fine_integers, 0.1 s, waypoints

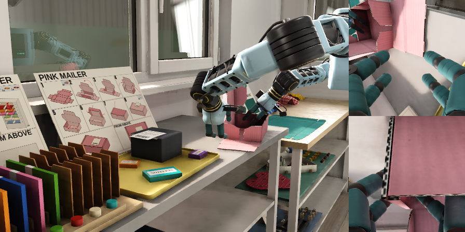R 459 -146 40, 63 12 -77, -18 98 0, 24, tips 19 -20 132, 19 20 131, -19 20 131, -19 -21 131. L 397 238 91, 15 -75 -64, -12 63 -77, 45, tips 18 30 131, 19 -31 131, -19 -31 131, -19 31 131. Base. Camera -120 1267 344, 55 -81 -19, -83 -56 0
45861,-14633,3966,-2158,24352,828,2371,1900,-2021,13154,1857,1970,13103,-1857,2033,13093,-1857,-2054,13133,39692,23805,9096,-2641,27566,-12912,4493,1839,3047,13127,1857,-3066,13137,-1857,-3062,13108,-1857,3054,13128,0,0,0

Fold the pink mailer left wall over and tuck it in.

45781,-14691,3924,-2125,24356,751,1643,1900,-1421,13154,1857,1470,13103,-1857,1633,13093,-1857,-1554,13133,39698,23806,9087,-2698,27615,-12899,4457,1839,3067,13130,1857,-3056,13143,-1857,-3082,13121,-1857,3068,13132,-7,5,7
